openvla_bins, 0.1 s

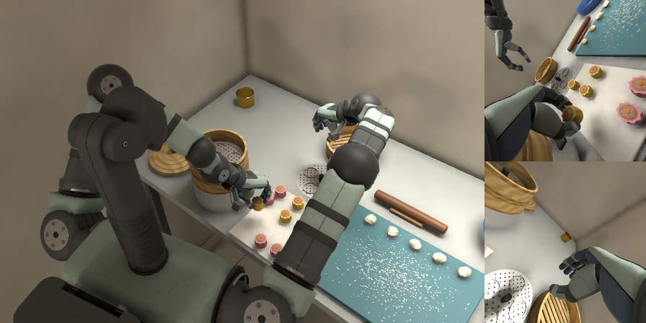R 219 -76 1257, 0 61 79, -54 -66 51, 30, tips 12 18 104, 18 60 105, 3 61 105, -11 61 102. L 38 103 1205, 7 69 72, -83 44 -35, 25, tips 12 -20 104, 20 -58 105, 5 -57 105, -8 -35 51. Base. Camera 1022, -7 -69 -72

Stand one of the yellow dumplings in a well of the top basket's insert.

128 128 128 128 128 128 95 128 128 128 128 128 128 128 128 128 128 128 128 124 114 117 129 133 132 31 128 128 128 128 128 128 128 128 128 128 128 128 128 128 128
